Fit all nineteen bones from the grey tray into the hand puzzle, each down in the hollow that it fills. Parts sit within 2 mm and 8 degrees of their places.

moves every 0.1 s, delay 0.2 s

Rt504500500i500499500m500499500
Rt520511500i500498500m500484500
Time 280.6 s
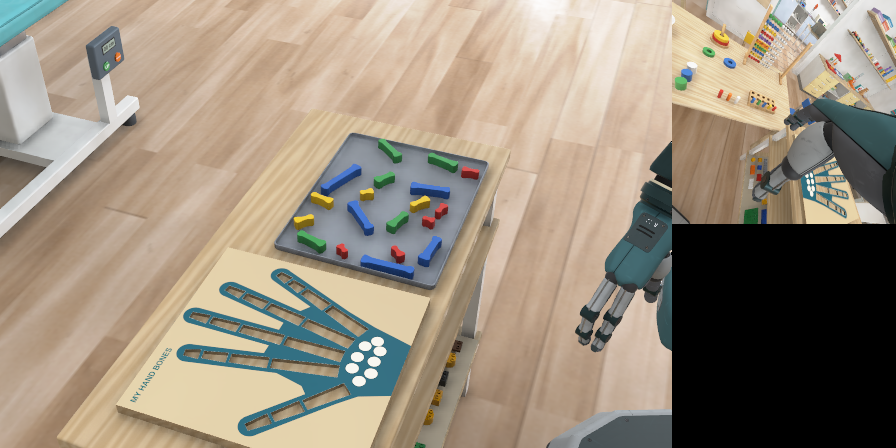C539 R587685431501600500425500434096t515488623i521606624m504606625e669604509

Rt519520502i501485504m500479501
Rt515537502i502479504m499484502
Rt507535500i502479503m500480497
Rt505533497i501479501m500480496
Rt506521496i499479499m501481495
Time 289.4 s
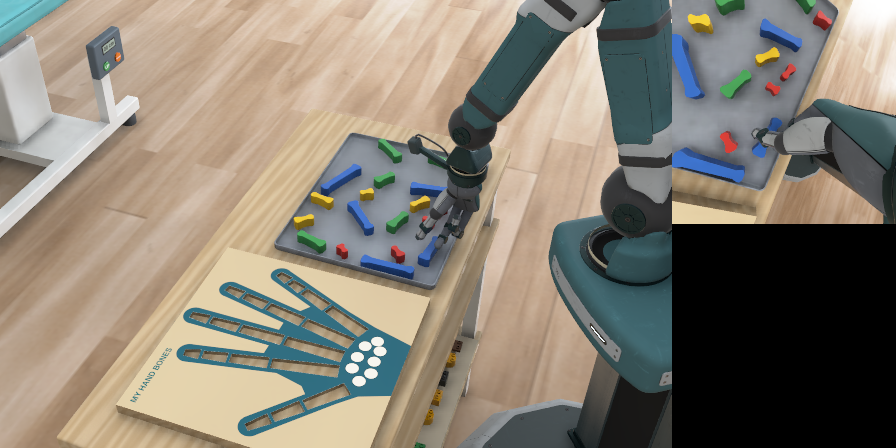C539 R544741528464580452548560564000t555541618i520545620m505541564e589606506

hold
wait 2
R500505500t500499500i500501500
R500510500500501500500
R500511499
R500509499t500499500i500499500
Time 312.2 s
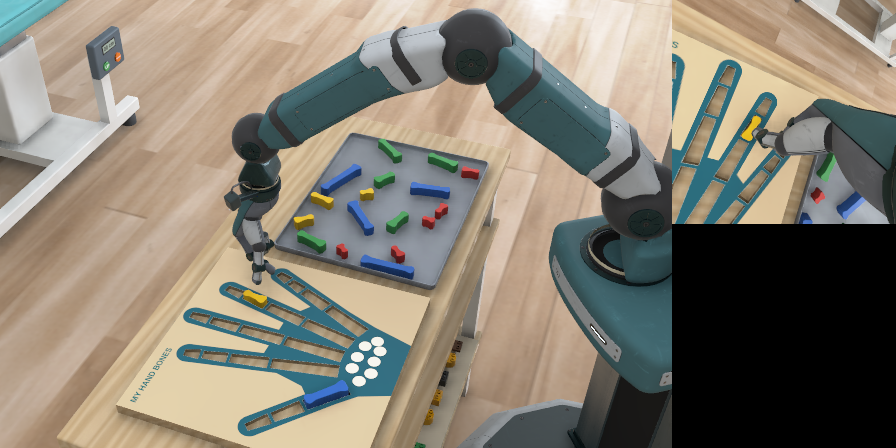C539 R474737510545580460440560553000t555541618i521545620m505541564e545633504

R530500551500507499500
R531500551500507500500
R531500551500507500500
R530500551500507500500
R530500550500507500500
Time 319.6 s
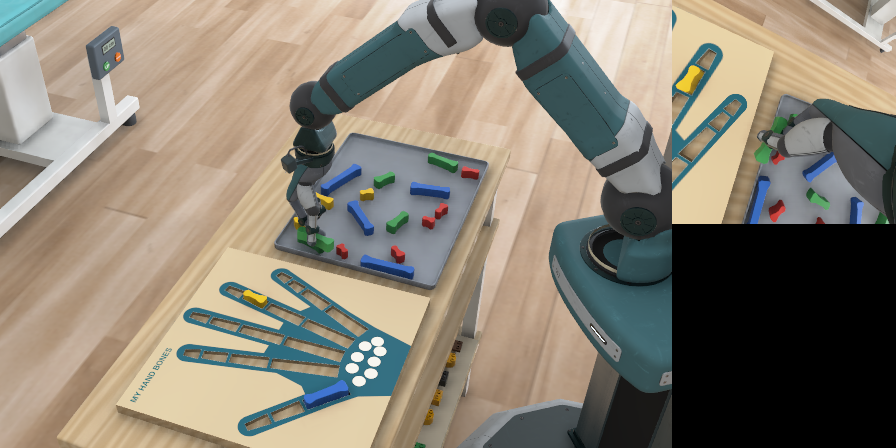C539 R492735526544580458442560555000t547545620i521546620m505541564e556624511

R474502447500492500500
R474504448500492501500
R478505455500493501500
R483504465500495500500
R489503477500497500500
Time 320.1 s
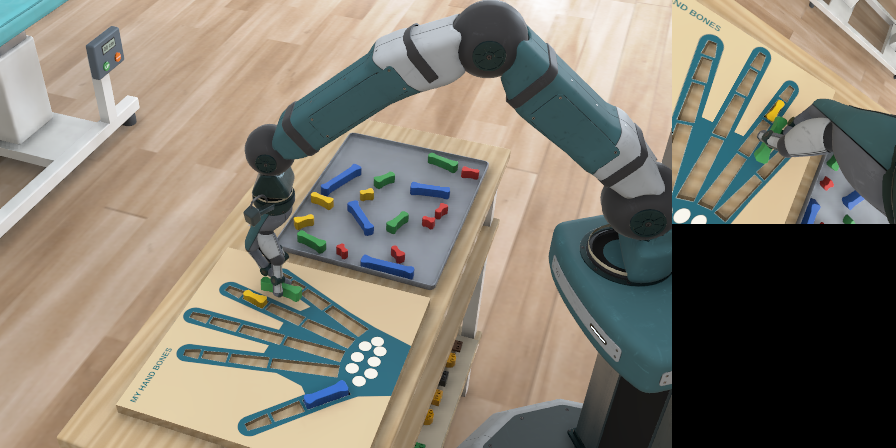C539 R479736496550580466434560545000t547545620i521546620m505541564e548629498

R493503486500498500500
R496502492
R497502495
R499503497500500501500
R500503499
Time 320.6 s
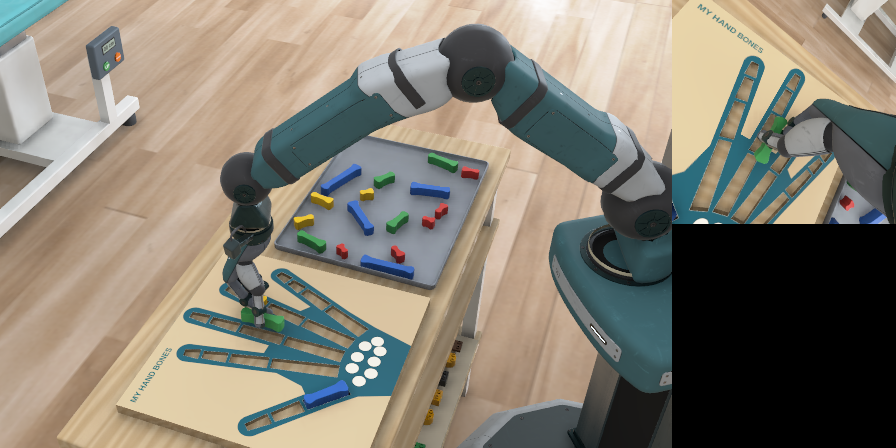C539 R473738484552580469432561541000t547545620i521546620m505541564e544633492

R500502500
R500502500
hold
hold
hold
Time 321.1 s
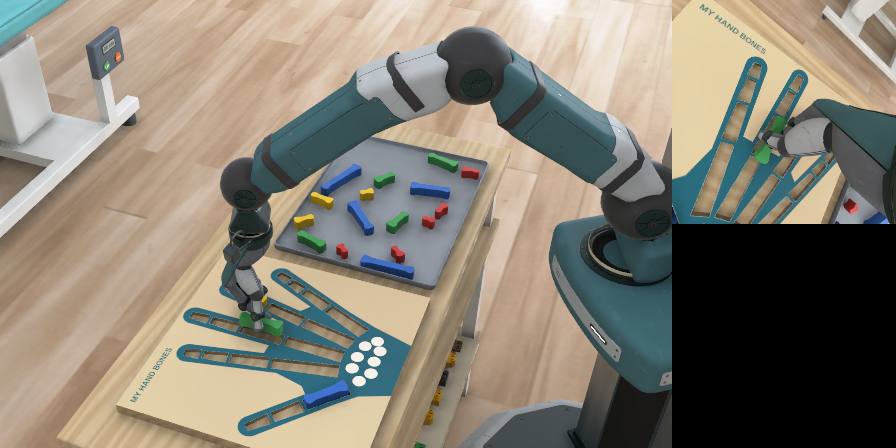C539 R473740483552580469431560541000t547545620i521546620m505541564e543634491

R499501502
R499502503
R500503502
R500503499
R500503498
R500504498500499500500
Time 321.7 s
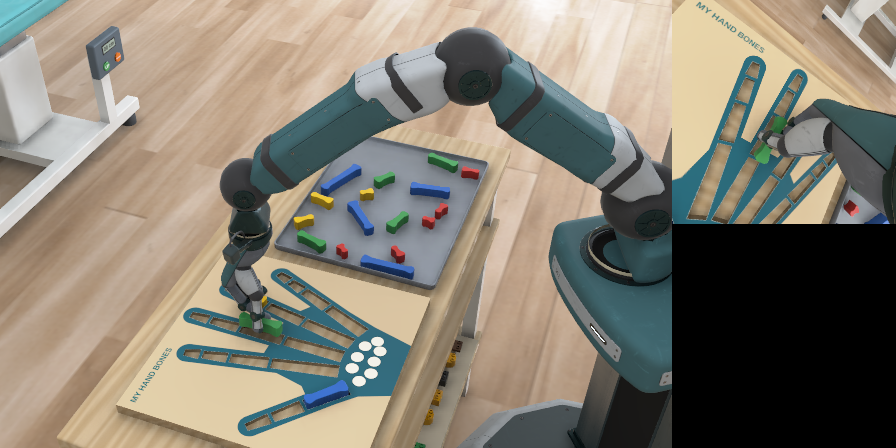C539 R473740484552580469431560541000t547545620i521546620m505541564e543634492

R500504499
R500504500500500500500
R500504500
R500504500
R500504500
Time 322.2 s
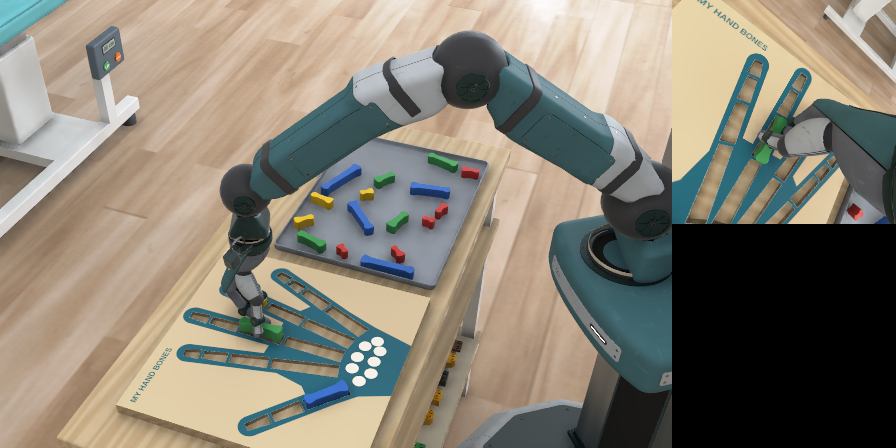C539 R473742483552580469431560541000t547545620i521546620m505541564e542635491

R500504500
R500503500
hold
hold
Rt497496502i500499500
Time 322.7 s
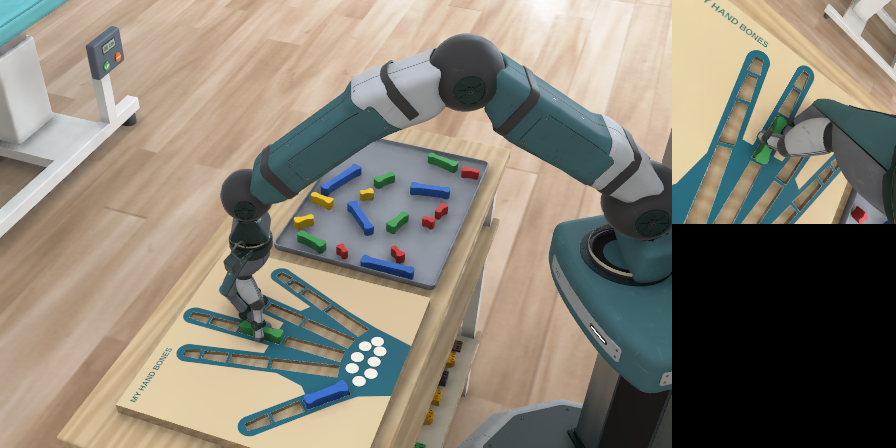C539 R473745483552580469431560541000t547544620i521546620m505541564e541636491

Rt501492501
Rt502490501i499498500
Rt502491500
Rt501497500
Rt504504498i500501500
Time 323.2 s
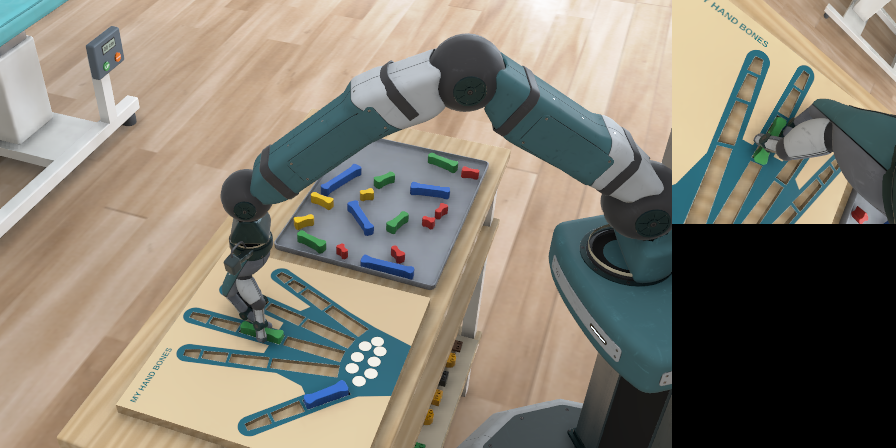C539 R473745483552580469431560541000t548536621i520545620m505541564e541636491

Rt506507498i501501500
Rt506506498
Rt503504498
Rt501502499
hold
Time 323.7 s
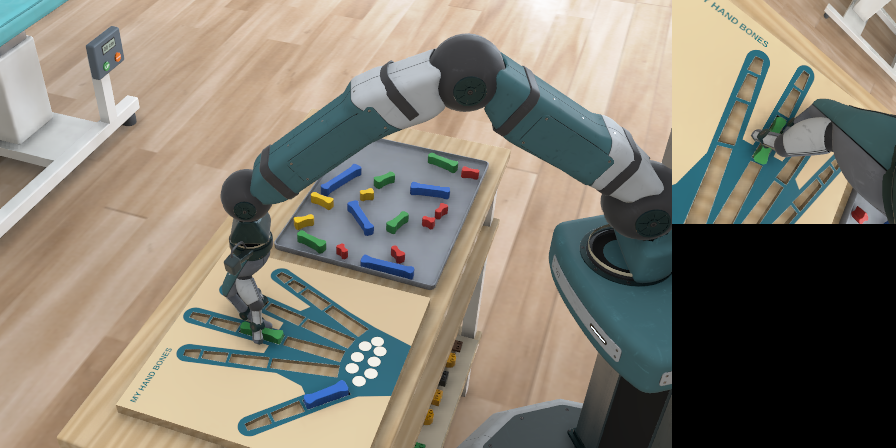C539 R473745483552580469431560541000t554540619i521545620m505541564e541636491

hold
R501494501
R501488502
R505483504500501500500
R509482507500503500500
R517488514500506500500
R527496522500509500500
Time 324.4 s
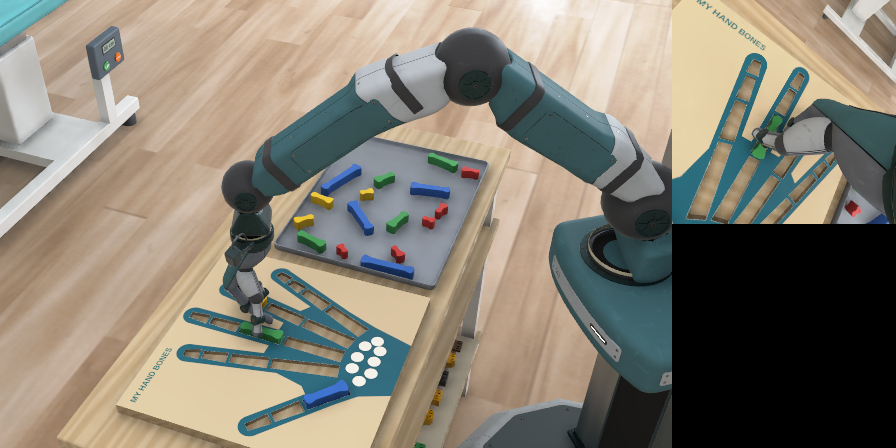C539 R474740484552580469431560541000t555542618i521545620m505541564e544633492

R537499530500512499500
R545499536500515499500
R548500538500516500500
R548500538500516500500
R548500538500516499500
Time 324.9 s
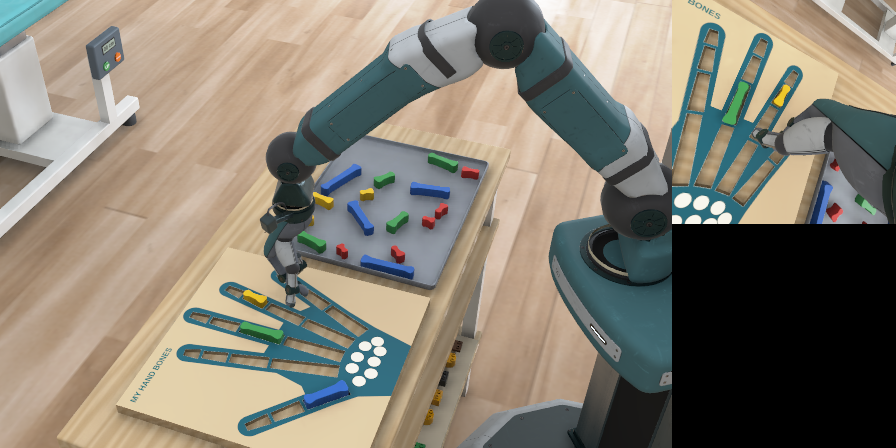C539 R490737497545580460441560554000t555542618i521545620m505541564e555622498

R549500539500516499500
R549503538500516500500
R547506536500515500500
R540508531500513499500
R531507525500510499500
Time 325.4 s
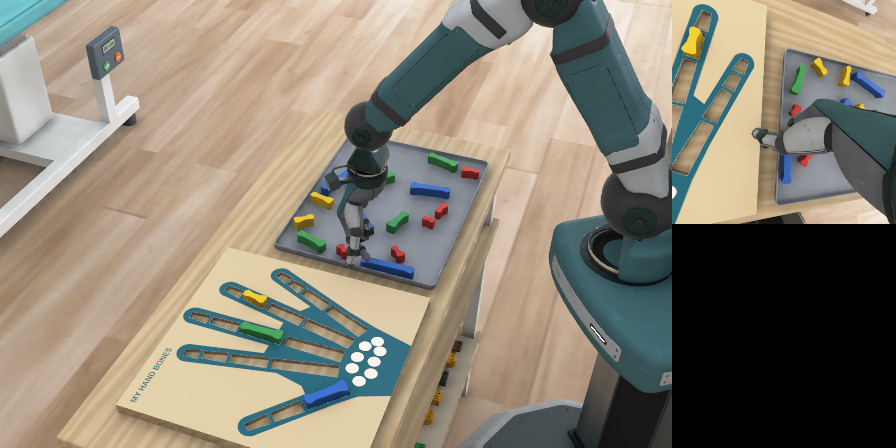C539 R515737518530580448460560569000t555542618i521545620m505541564e570613507

R520506517500507500500
R512505510500504500500
R505503504
hold
R500500500
